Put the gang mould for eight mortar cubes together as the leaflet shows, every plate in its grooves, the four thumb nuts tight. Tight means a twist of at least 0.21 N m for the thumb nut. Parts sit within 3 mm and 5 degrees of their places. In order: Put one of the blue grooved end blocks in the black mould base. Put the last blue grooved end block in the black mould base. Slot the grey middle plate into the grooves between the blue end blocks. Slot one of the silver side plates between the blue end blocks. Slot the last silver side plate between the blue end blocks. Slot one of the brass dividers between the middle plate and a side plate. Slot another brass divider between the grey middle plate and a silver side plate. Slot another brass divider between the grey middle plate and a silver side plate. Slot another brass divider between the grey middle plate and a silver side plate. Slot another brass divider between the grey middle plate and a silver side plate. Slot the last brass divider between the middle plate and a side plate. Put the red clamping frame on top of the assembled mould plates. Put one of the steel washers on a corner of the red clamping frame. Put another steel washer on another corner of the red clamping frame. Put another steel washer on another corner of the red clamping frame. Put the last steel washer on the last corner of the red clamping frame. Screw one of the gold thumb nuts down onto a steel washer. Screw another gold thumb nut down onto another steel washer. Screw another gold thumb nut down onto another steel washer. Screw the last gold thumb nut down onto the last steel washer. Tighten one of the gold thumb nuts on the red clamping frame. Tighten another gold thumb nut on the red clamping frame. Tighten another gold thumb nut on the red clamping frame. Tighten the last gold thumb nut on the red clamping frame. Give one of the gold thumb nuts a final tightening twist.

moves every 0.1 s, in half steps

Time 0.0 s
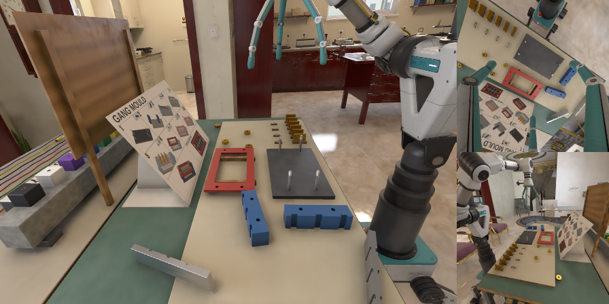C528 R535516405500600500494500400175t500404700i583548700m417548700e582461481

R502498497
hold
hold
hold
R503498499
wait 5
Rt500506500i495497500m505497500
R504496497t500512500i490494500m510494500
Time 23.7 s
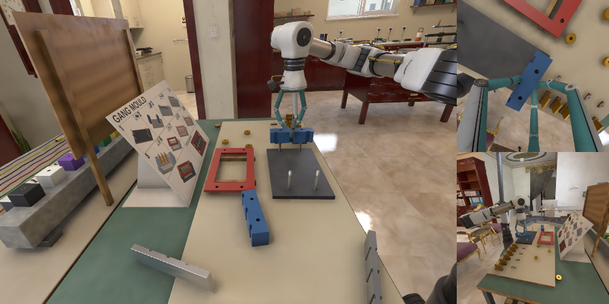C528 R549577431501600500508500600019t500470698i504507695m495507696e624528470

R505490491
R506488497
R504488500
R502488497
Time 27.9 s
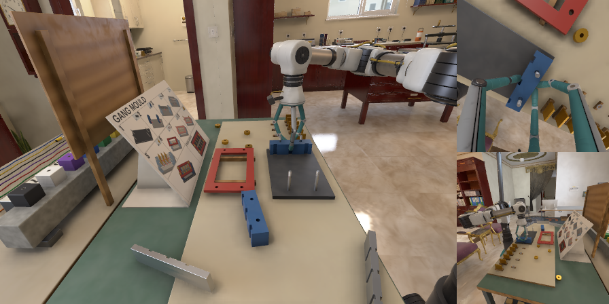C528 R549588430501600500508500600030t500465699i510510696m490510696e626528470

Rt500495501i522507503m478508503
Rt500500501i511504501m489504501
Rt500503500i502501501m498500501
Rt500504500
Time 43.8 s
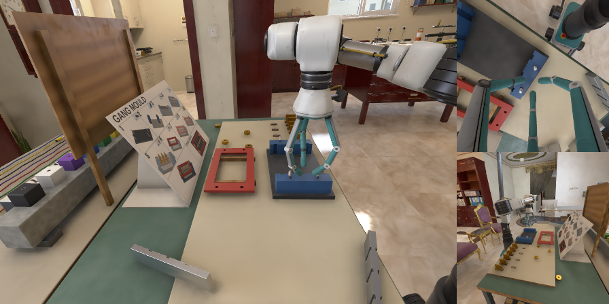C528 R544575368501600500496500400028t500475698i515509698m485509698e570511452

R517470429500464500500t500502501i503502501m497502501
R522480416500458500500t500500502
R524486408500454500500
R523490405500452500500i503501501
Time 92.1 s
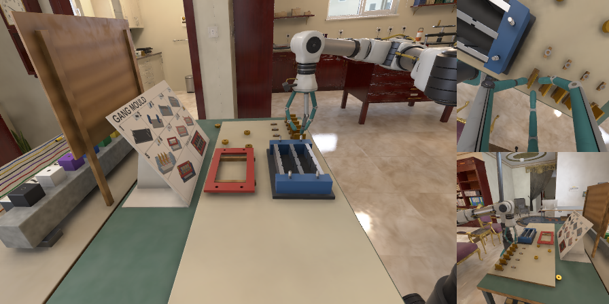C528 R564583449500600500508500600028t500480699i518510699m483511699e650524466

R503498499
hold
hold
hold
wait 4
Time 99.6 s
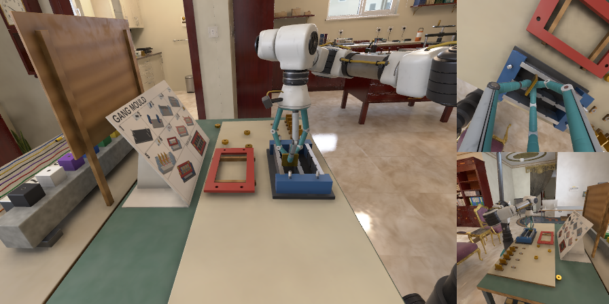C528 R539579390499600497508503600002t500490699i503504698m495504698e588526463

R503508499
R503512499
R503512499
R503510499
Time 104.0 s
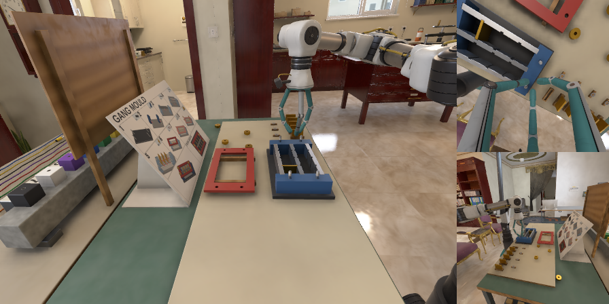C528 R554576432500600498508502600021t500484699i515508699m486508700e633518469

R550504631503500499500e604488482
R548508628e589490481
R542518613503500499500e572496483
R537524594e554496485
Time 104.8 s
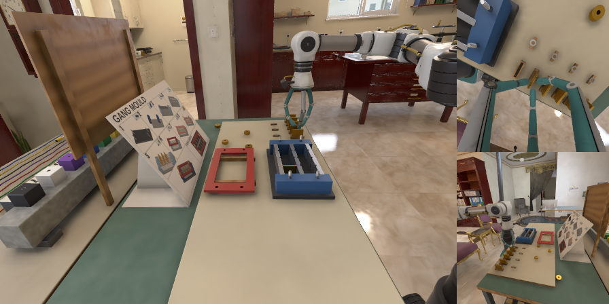C528 R565584461500600499508501600021t500484699i515508699m486508700e654516465

R503502499502500501500
hold
hold
hold
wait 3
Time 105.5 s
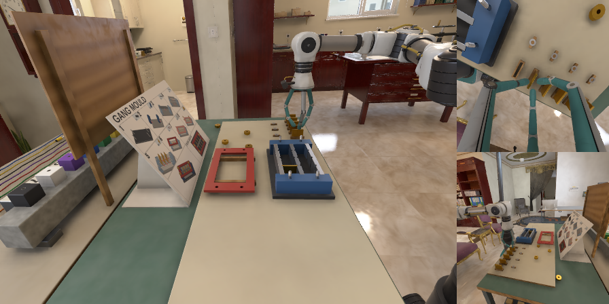C528 R565584461500600499508501600021t500484699i515508699m486508700e654516464

R499510497503502499500
R496522495
R496532495
R497530496
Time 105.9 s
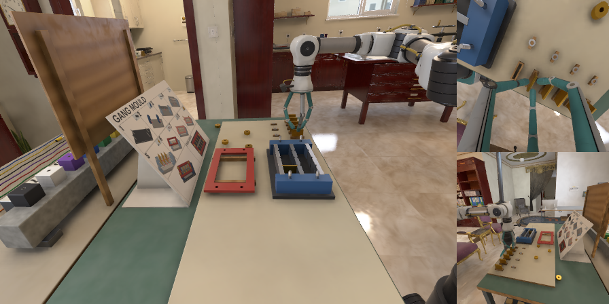C528 R564586461500600500509500600021t500484699i515508699m486508700e653516465

R502520497
hold
R503502499
hold
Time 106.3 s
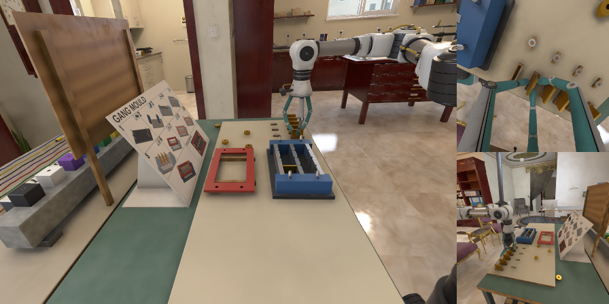C528 R564590460501600500509500600021t500484699i515508699m486508700e653516465

R503498499
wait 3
R501496498
hold
hold
R501498498499500502500t500505500i496498500m505497500
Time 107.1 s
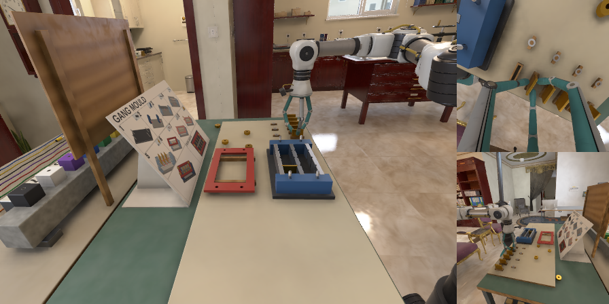C528 R564590461500600500509500600021t500484699i515508699m486508700e653516465

hold
R504500497t500505500i496498500m505497500
Rt500505500i496498500m505497500
R502498497t500501500i496498500m505497499
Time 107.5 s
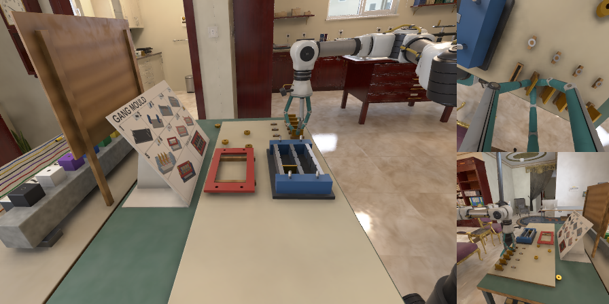C528 R564590461500600500509500600009t500490700i509506700m492506700e654516465

Rt500499500i496497500m505496499
Rt500502499i499499500m502497499
Rt500510497i493495497m508494496
Rt500516494i486491493m515490492
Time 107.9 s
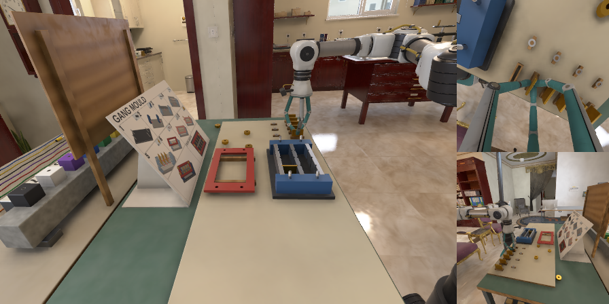C528 R564590461500600500509500600004t500490700i506505699m496505699e654516465

Rt500519493i481488491m520487490
R503488499i483488491
R503474499m518486491
R503452495
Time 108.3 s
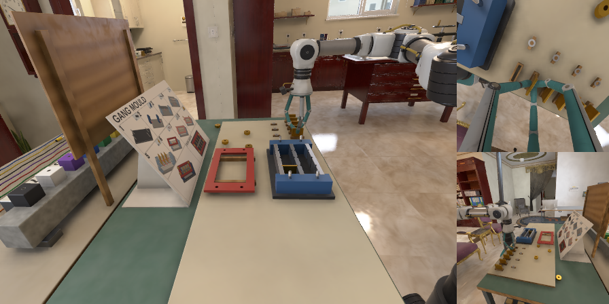C528 R564589461500600500509500600002t500491699i505504698m497504699e654516465

R501428489m517487491e495502502
R498414471e484502505
R493408448498500499500e475502509
R490420419e466498511
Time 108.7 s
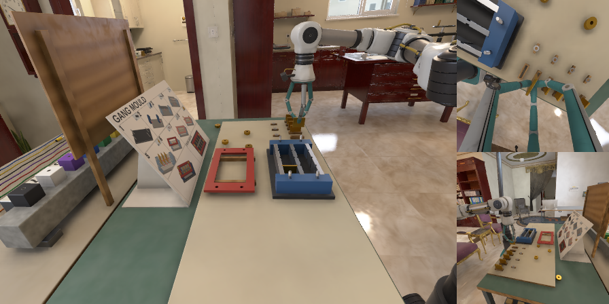C528 R563575455500600499509501600002t500491699i505504698m497504699e652516465

R488438395498500499500e454502513
R485458379e441508515
R483476371498502499500i483489491m516486491
R481486366
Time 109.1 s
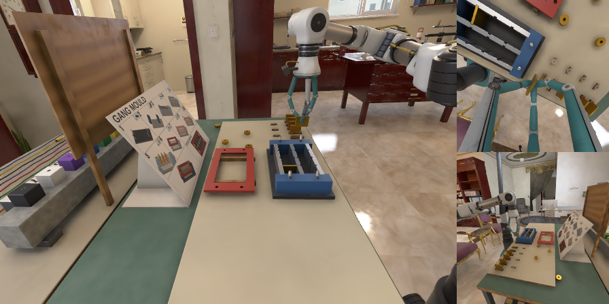C528 R560568436500600499510501599002t500491699i505504698m497504699e642517468

R483494367
R484496365497500501500
R484498365
R483500367496502500500
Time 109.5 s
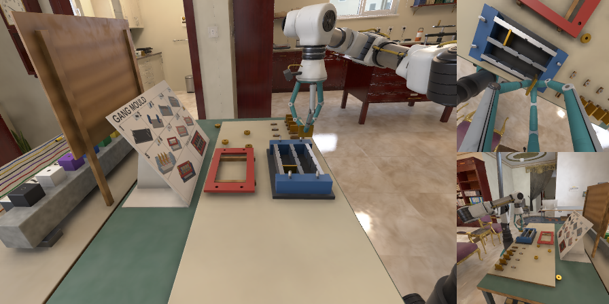C528 R556568413499600499510501599002t500491699i505504698m497504699e625518470

R483504371
R486510382
R489514397
R492520420
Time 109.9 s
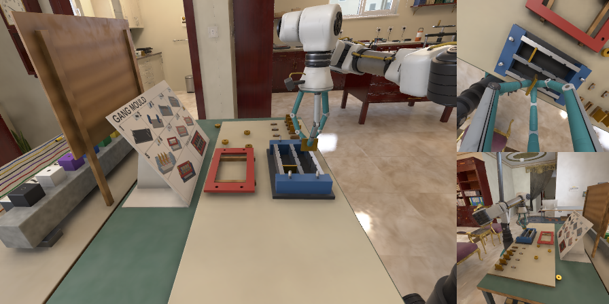C528 R553570394500600497511502599002t500491699i505504698m497504699e601523467

R495526444
R497524469497500501500
R502514485
hold
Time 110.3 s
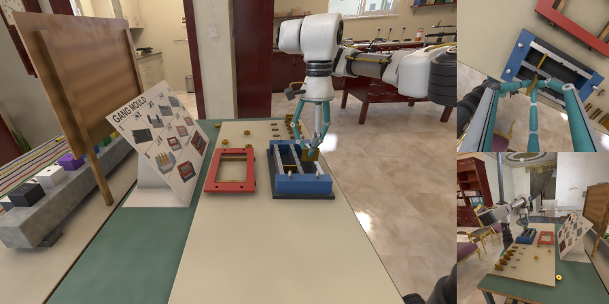C528 R553574389500600497511503599002t500491699i505504698m497504699e594526465

hold
Rm516485491
hold
hold
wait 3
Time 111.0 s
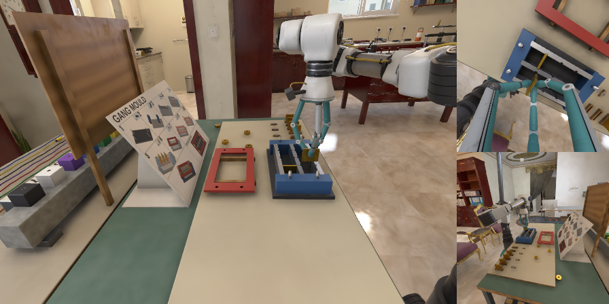C528 R553574389500600496511504599002t500491699i505504698m497504699e595526465

R501500498
R499502497
R497506496501498498500
R496508495
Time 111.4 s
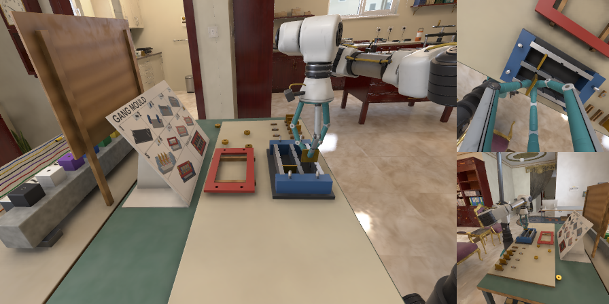C528 R552575389500600496511504599002t500491699i505504698m497504699e595526465

R497508496
R500508496
R502506497
Rm515484491
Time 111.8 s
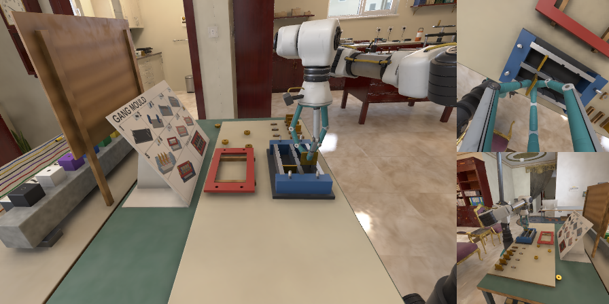C528 R552577389501600497510503599002t500491699i505504698m497504699e594526465

R501502498
R500500500m518488491
R503500499
R505498496
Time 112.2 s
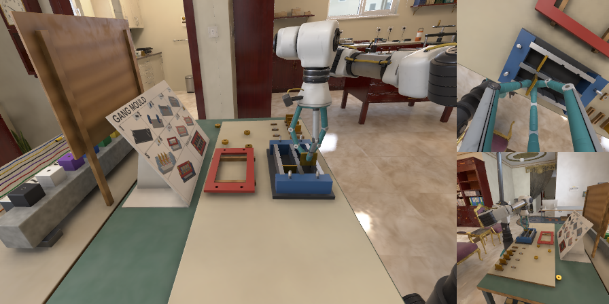C528 R552578389501600497510503599002t500491699i505504698m497504699e594526465

hold
R505498498
R503500499
R501500498
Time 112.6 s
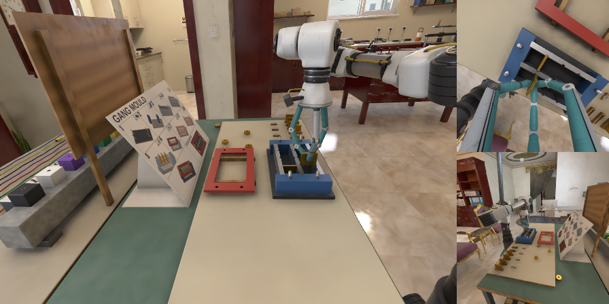C528 R552578389501600497510503599002t500491699i505504698m497505699e594526465

R500502496
R502504497
R504506497
R503496499
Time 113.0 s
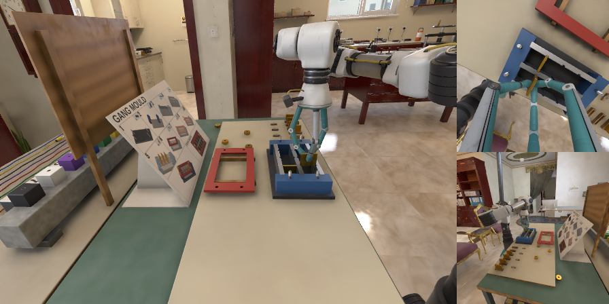C528 R552578389501600497510503599002t500491699i505504698m497505698e594526465

hold
Rm517487491
hold
hold
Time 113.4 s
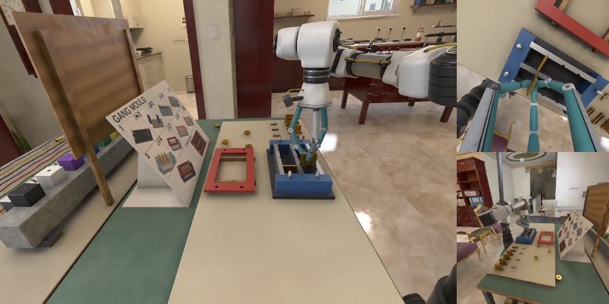C528 R552578389501600497510503599002t500491699i505504698m497505698e594527465

hold
R504492497
R504484497
R504478497
R502476497
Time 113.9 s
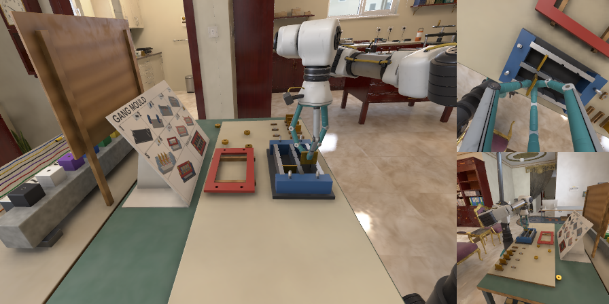C528 R552576389501600497510503599002t500491699i505505698m497505698e594526465

R502482497
hold
hold
hold
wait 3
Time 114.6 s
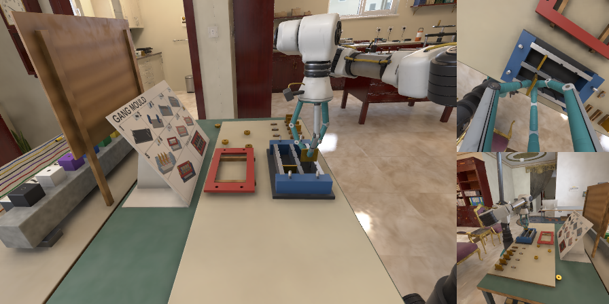C528 R552575389501600497510503599002t500491699i505505698m497505698e593526465

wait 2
R502498497
R502502497499502502500
R504506497
R504508497499504502500
R504508497
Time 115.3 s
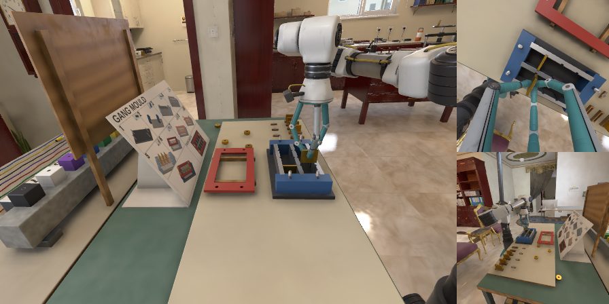C528 R552576389500600496511504599002t500491699i505505698m497505698e594526465

R501508498
R501508498
R503506499
R503504499
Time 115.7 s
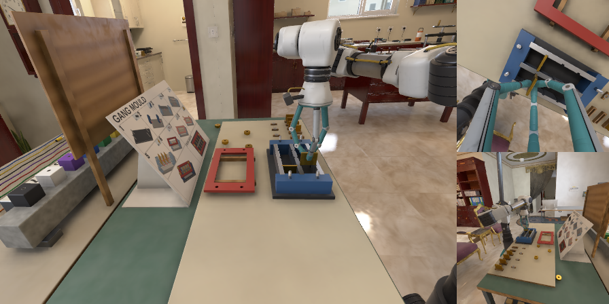C528 R552578389500600496512504599002t500491699i505505698m497505698e595526466

R500502500
R502502501
R504500500
R506500497
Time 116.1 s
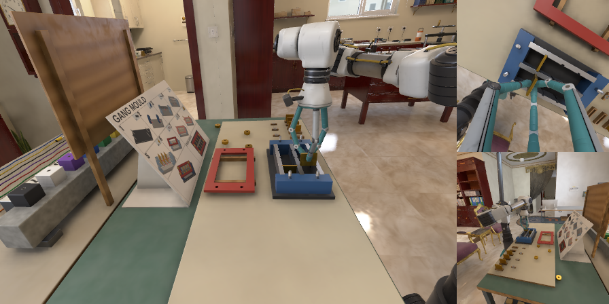C528 R552578389500600496512504599002t500491699i505504698m497505698e596526466

R504498497
hold
hold
hold
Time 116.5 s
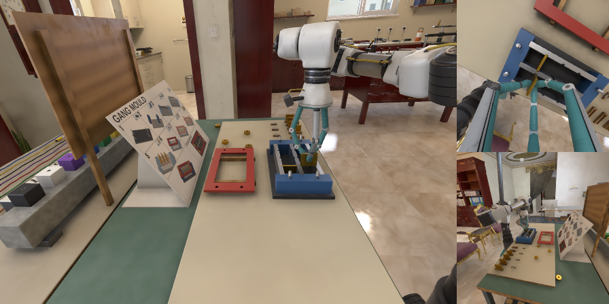C528 R552578389500600496512504599002t500491699i505505698m497505698e596526466

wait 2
R504492497
R505484498
R504478497
R504476497
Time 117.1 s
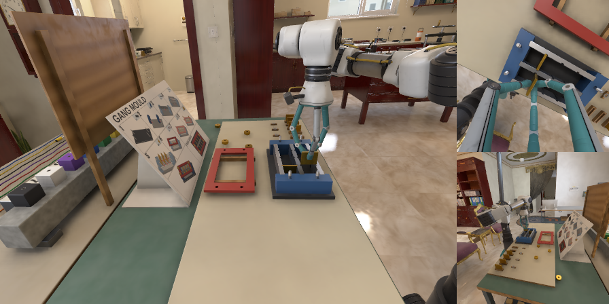C528 R552577389500600496512504599002t500491699i505505698m497505698e596526466

R502482497
hold
hold
hold
hold
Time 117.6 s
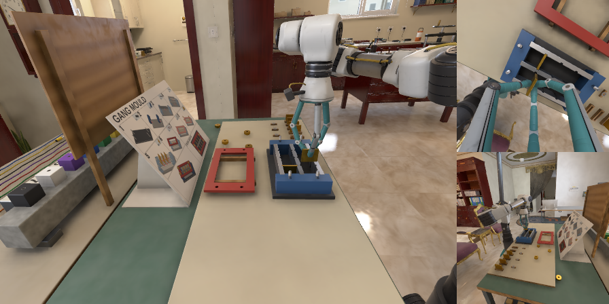C528 R552575389500600496512504599002t500491699i505505698m497505698e595526466

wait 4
R501498498500502500500
R502500497
R500504496
R500506496500502500500
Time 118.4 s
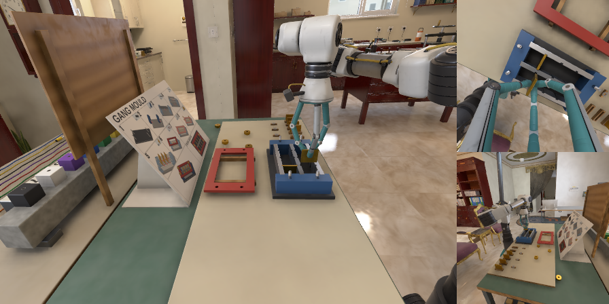C528 R552575389500600496513504599002t500491699i505505698m497505698e595526465

R500508496
R502508497
R504506497
R504506497
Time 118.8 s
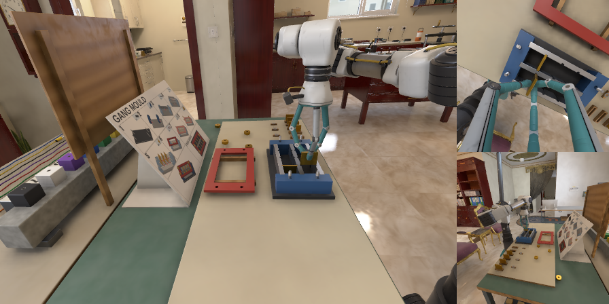C528 R552577389500600496514504599002t500491699i505505698m497505698e595526466

R501504498
R500504500
hold
R504500500
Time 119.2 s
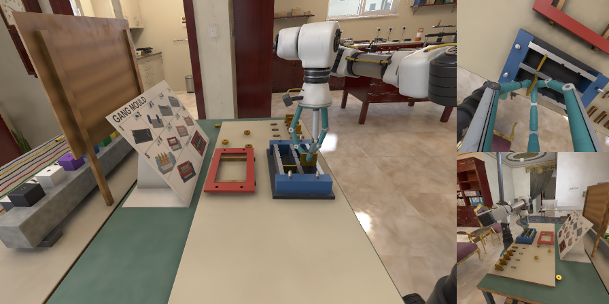C528 R552578389500600496514504599002t500491699i505504698m497505698e596526466

R506498497
R507500492
R502500492502500501500
R499500493
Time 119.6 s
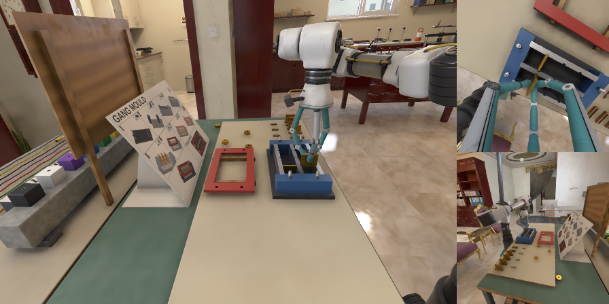C528 R552579388500600496514504599002t500491699i505505698m497505698e595526466

R497498496
R500500500
R502504501
R503508499
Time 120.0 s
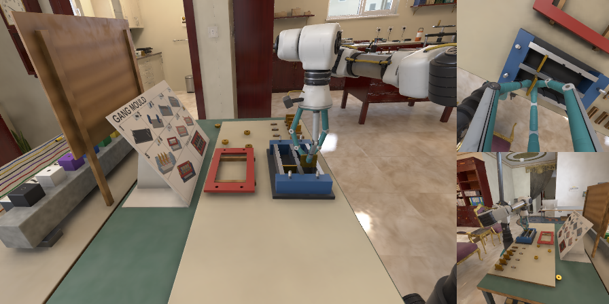C528 R552579389500600496514504599002t500491699i505505698m497505698e595527466

R504510497
R504510497
R504510497
R503510499
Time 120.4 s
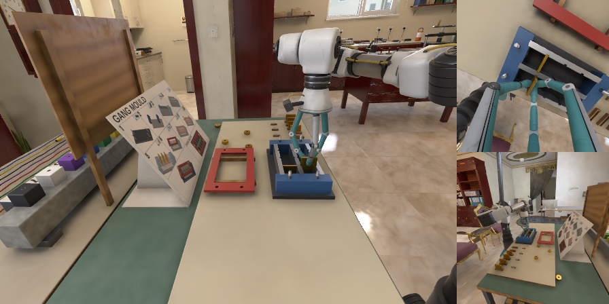C528 R552582389500600496514504599002t500491699i505505698m497505698e596527466

R501512498
R501512498
R502512497
R502510497
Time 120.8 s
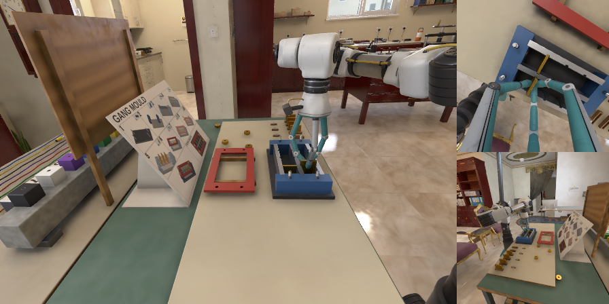C528 R552584389500600496514504599002t500491699i505505698m497505698e596527466

R502510497
R502510497
R504508497
R503504499
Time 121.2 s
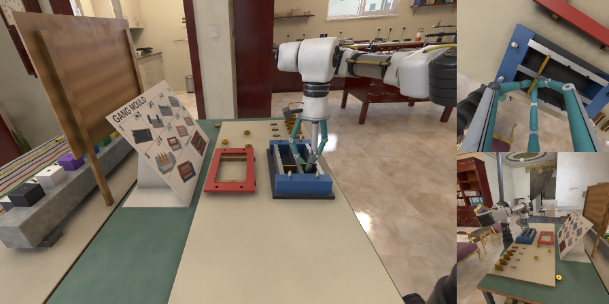C528 R552586389500600496514504599002t500491699i505505698m497505698e597527466

R503502499
R501500498
hold
hold
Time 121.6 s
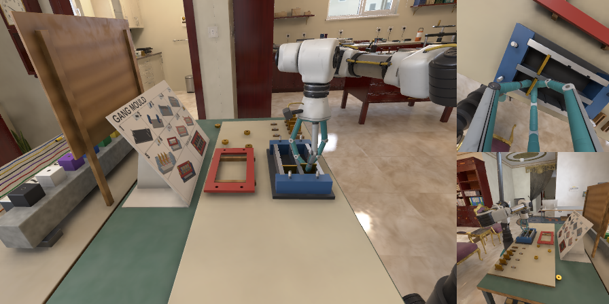C528 R552586389500600496514504599002t500491699i505505698m497505699e597527466

Rt500509497i492494496m509493496
R501496498t500499500i500500501m501500500
Ri501500500m499500500
Rt500499500i502501500m499501500
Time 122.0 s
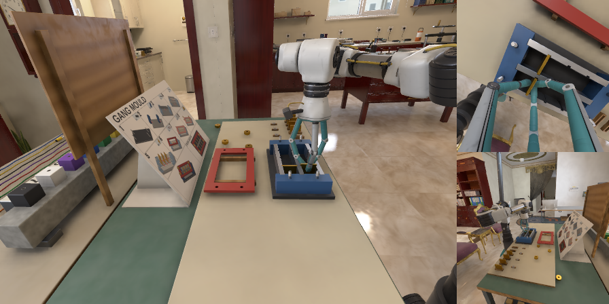C528 R552586389500600496514504599005t500489700i505505698m495506699e597527466

Rt500499499m499501499
Ri502501500
Ri502501500
Ri503501500
hold
Ri503501501
R502486497t500496501i509503502m493503501
